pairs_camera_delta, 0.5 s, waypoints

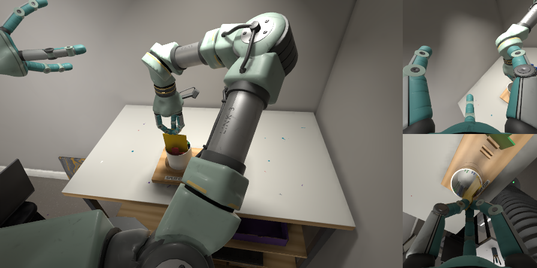R -94 -13 713, 4 71 70, -7 70 -71, 0, tips 0 -9 146, 4 4 146, -6 3 146. L -314 -209 483, 67 -47 57, 75 43 -51, 142, tips 0 82 147, 71 -41 147, -71 -41 147. Camera 672, -6 -74 -66

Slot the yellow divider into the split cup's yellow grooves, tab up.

R: position x=+3 y=+48 z=+42 grip=+9 thumb thumb_x=+2 thumb_y=+18 thumb_z=-10 index index_x=-18 index_y=-12 index_z=-14 middle middle_x=+13 middle_y=-14 middle_z=-11 | L: position x=+0 y=+0 z=+0 rotation rx=+0.0 ry=-0.1 rz=-0.1
